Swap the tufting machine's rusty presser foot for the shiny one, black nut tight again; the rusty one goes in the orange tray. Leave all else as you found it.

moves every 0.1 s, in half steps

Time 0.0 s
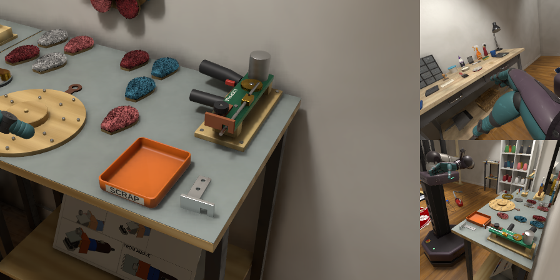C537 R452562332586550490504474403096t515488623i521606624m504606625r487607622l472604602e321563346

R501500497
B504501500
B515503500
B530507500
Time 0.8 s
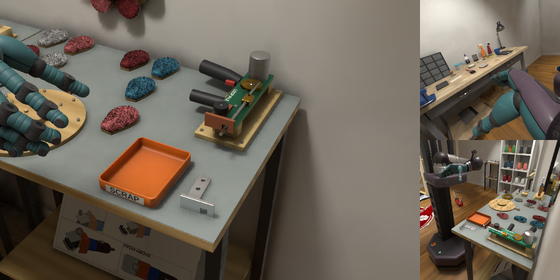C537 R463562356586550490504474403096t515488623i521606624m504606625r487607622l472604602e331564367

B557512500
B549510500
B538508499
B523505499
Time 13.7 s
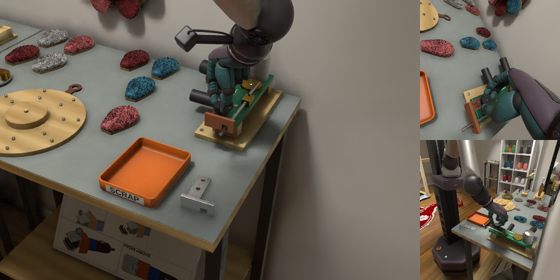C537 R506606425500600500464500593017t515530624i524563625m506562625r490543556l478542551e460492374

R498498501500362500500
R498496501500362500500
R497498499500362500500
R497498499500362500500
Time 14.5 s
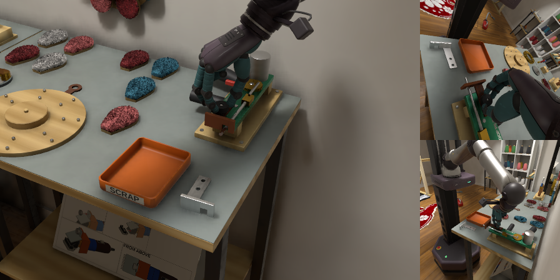C537 R506606425500600500407500463017t514530624i524563625m506562625r490543556l478542551e463521393

hold
Rt502526490i498487496m500490496
Rt503530488i498486495m500489495
Rt503532486i498484494m500487494
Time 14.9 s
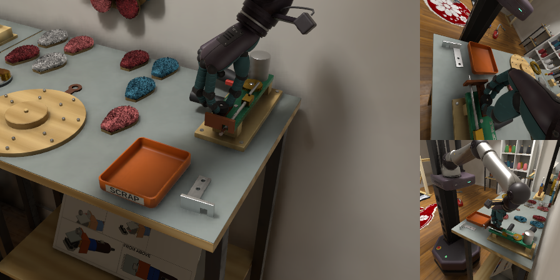C537 R506606425500600500411500455018t515530624i524563625m506562625r490543556l478542551e461523396

Rt503528489i498486495m500489495
R498498497500508500500t501512496i499494498m500495498
R498498497500520500500t500499500i500501500m500501500
R499498498500554500500t500497500i500503500m500503500
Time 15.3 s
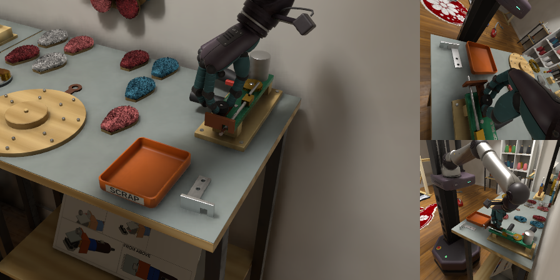C537 R506606425499600500408499460021t514527624i524563625m506563625r490543556l478542551e461523396

R499496498502592499500t500496500i500505500m500505500
R499496498502622499500i500505500
R499496498500636500500i500502500
R500496500500638500500t501499500i500501500m500502500r500498504l500499504
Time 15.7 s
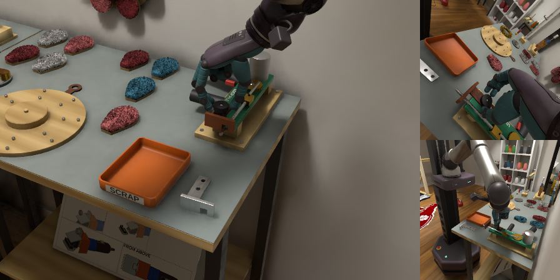C537 R506606425500600500403500526028t514525624i524568625m506568625r490543556l478542551e463516391

R500498500500638500500r500499504l500499503
R500498500502636499500r500498507l501498505e463414471
R499498498502636499500r500499504l500500503
R499496498502636499500i499501500r500500503l500500503
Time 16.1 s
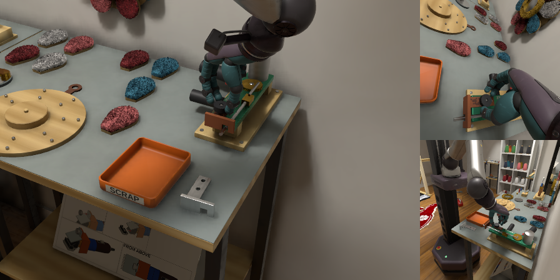C537 R506606426500600500452500587029t515524624i524568625m506569625r490541563l478540556e457502386

R498496497500636500500r500500502l500500502
R499498498500636500500r500500502
R498498497500636500500r500500502l500500501
R498500497500634500500r500500502l501500501
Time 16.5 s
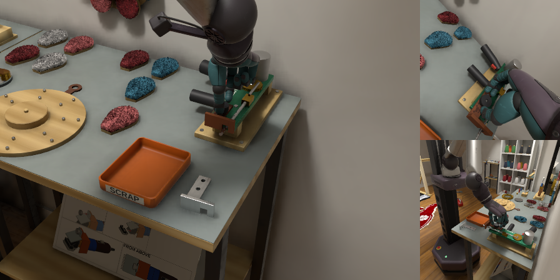C537 R506606426499600500529500596030t515524624i523569625m506569625r490541565l478540558e445490385

R498498497499632498500r500499501
R498500497499616498500
R497500499499592498500l500499501
R498500501499572498500e507482474
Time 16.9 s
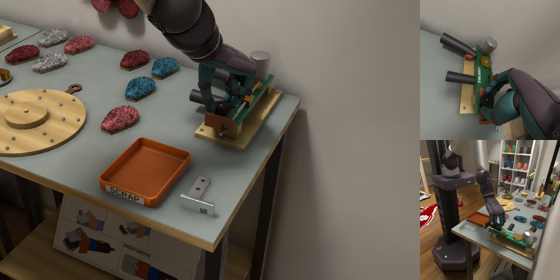C537 R506606425499600500581500558030t515524624i523569625m506569625r490540566l479539559e434486387

R501498502499562498500
R503496501499572498500
R502496499500594500500e523504492
R499498498500616500500
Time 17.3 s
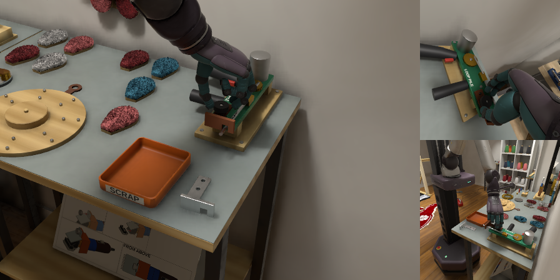C537 R506605426500600501599500515030t515524624i523569625m506569625r490540566l479539559e438484382

R498500497498630501500
R496500498498634501500e513554551
R496500498498636501500
R498500497498636501500
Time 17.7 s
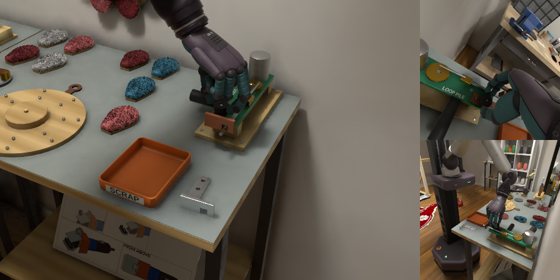C537 R506605425500600501581500441030t515524624i523569625m506569625r490540566l479539559e440491389

R499500498498636501500
R499500498500636500500e555592539
R502500499500636500500
R503500498500636500500
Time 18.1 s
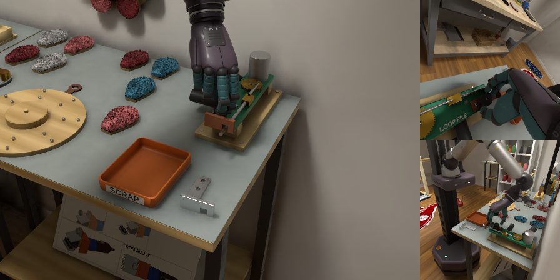C537 R506606426501600500514500401030t515524624i523569625m506569625r490540566l479539559e448505396

R503500498501634502500
R502500496501614502500
R502500496501574502500
Rm500501501
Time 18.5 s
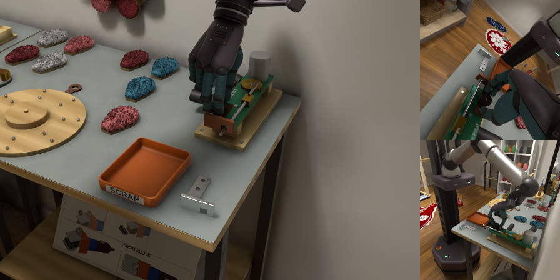C537 R506606426500600500455500411030t515524624i523569625m506569625r490540566l479539559e458517396

hold
hold
hold
R501502497500496500500t500504500i500497500m500494499
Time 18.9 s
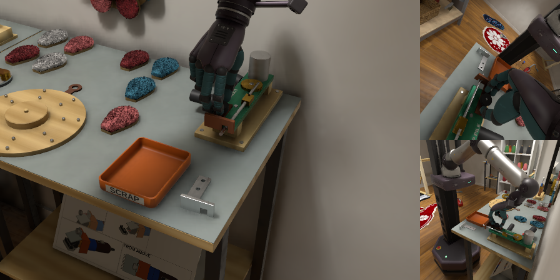C537 R506606426500600500454500411030t515524624i523569625m506569626r490540566l479539559e458518395

R501502497500492500500
R501500497500484500500i500497501m500495500
R501498497500474500500t500503500i500497500m500501500
R499498498500442500500t500503500i500496500m500501500
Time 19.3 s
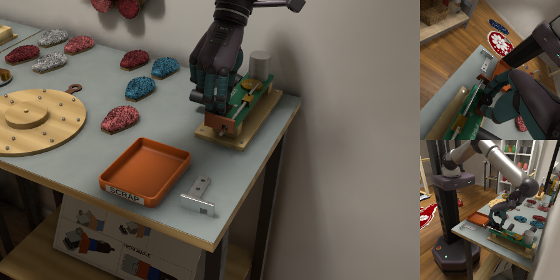C537 R506606425500600500463500407023t515528624i523565625m506565625r490540566l479539559e457517396

R499500498499406498500t500499500i500495500e451444505
R499498498499378498500t500501500i500499500m500499500
R499498498500366500500t500507499i500497499m500496499r500500499l500500499
R499496498500364500500t501514497i499494498m500493498r500500497l501500497
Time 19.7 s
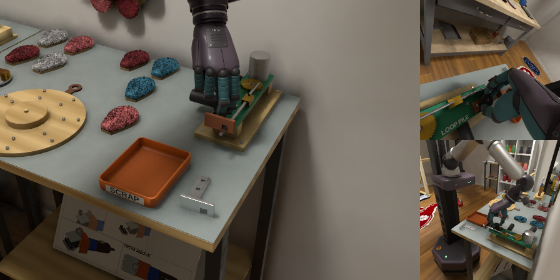C537 R506606425500600500530500405020t516529624i524563625m506565625r490540565l478539559e449506396

R499498498500364500500t501516495i499493497m500492497
R498496497501364497500r500500497l501501497e454416458
R498496497501362497500t500516495i499492498m500491497r500500497l501501498
R501496497502362499500t499516495l500501498
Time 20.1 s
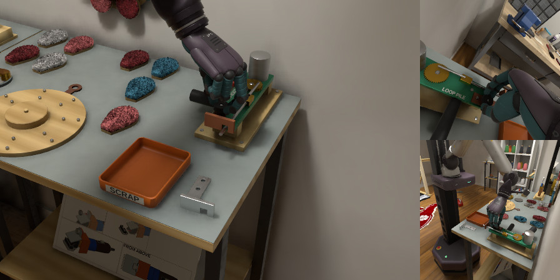C537 R506606426500600500589500455018t517530624i523562625m506564625r490540561l479540555e440492390

R501496497500364500500i499493498r500500497l500500498
R501496497500364500500l500500498e494458454
R501496497502366499500i499494498r500501497l500501498
R500498496502378499500
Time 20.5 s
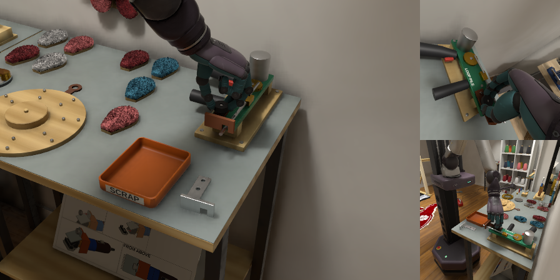C537 R506606426500600500595500531018t516529624i523561625m507562625r490540558l479541553e438484382

R500496496503392501500e473512532
R500496496500398500500t499518495i499495499m499494498r500501499l500501499
R501496497500390500500m499492497
R502496496502378499500t499515496i500496499m500494498r499501499l500501499
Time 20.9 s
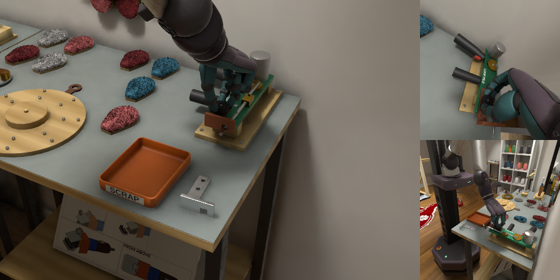C537 R506606426500600499558501581018t516530624i523562625m506563625r490541557l478542552e437486386

R503496498503370501500t499516495i500494498m500493497r499501499
R503496498503366501500t499518495m500492497
R502496499501364502500t499518494r500501499
R502496499501364502500m500493497r500501499
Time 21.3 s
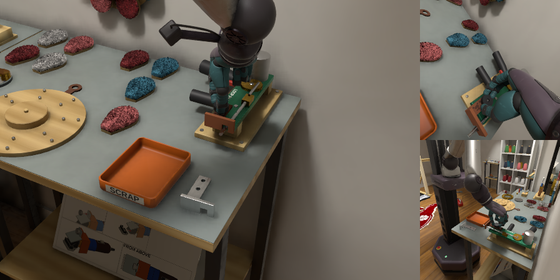C537 R506606425500600499484501599018t516529624i524561625m506563625r490542556l478542551e450493384

R503496498501364502500e566580518
R502496499503364501500
R502496499503364501500
R501496502500364500500
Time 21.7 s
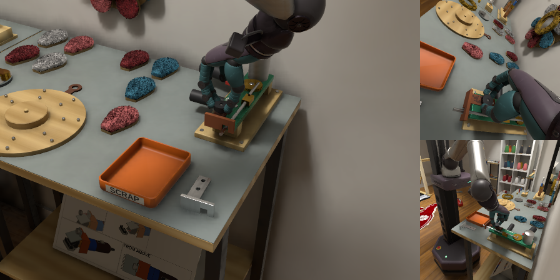C537 R506606425500600500418500558018t516530624i524562625m506564625r490543556l478542551e460506387

R501496502500364500500
R501496502500364500500
R500496500500366500500
R498496501500376500500
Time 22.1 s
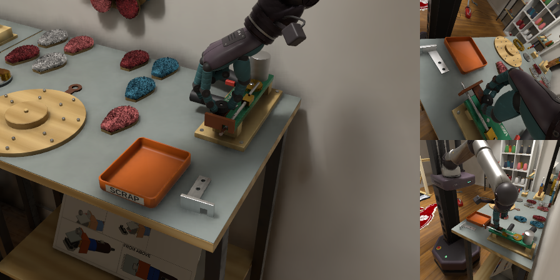C537 R506606425500600500402500483018t516530624i524562625m506564625r490543556l478542551e462519393

R498496501500414500500
R498496501500454500500
hold
hold
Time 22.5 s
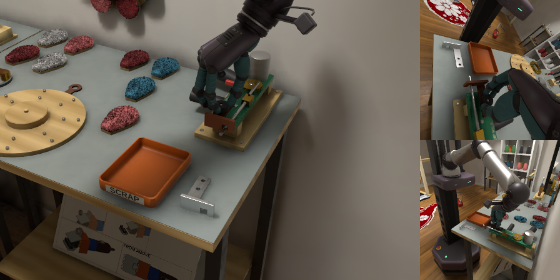C537 R506606425500600500411500455018t516530624i524562625m506564625r490543556l478542551e460523397

hold
R498496501500510500500t499512497i499496499m500494498
R498496501500526500500t500503499i500499499m500498499
R498496501500562500500t500499500i500501500m500501500
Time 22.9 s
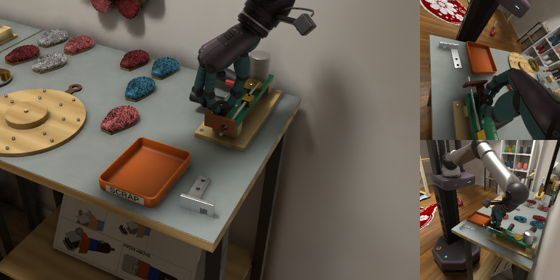C537 R506606425500600500407499462019t516529624i524562625m507564626r490543556l478542551e461524396

R498496501502598499500t500497500i500504500m500503500
R498496501502624499500t500496500i500505500m500505500e510440460
R499498498500634500500
R499498498500636500500i500503500r500500501l500500501
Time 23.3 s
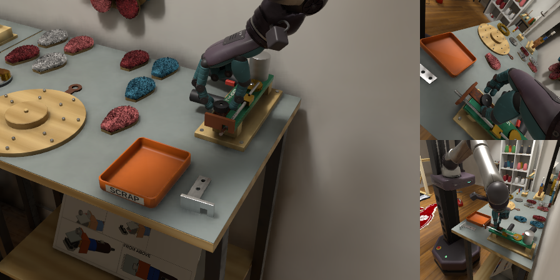C537 R506606425500600500405500530028t516525624i524567625m507569626r490543556l478542551e462515391

R499496498500636500500r500500503l500498503
R499496498502636499500r500499503l501497504
R499496498502636499500i499501500r500498506l500499504
R501498497500636500500r500499504l500500502
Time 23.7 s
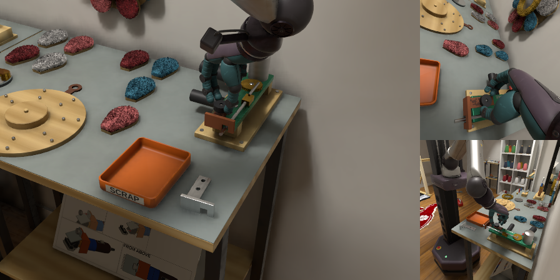C537 R506605426500600500455500590030t516525624i524569625m507570626r490541561l478540555e456501387

R499498498500634500500t499500500r500500504l500500502e434430490
R499498498500634500500r500500502
R498498497500634500500r500500502l501500502
R498500497499636498500r500500502
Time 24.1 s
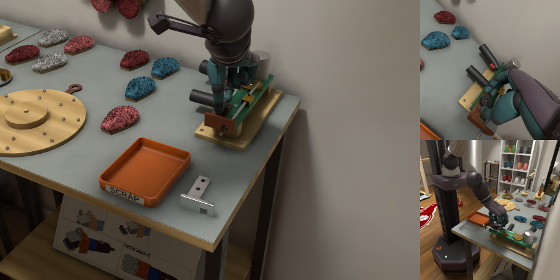C537 R506605426499600500533500595030t515524624i523569625m507570626r490541564l478540557e444490386

R498500497499630498500l500500502
R498500497499602498500r500499501
R499498498499570498500r500499501l500499501
R500498500499546498500
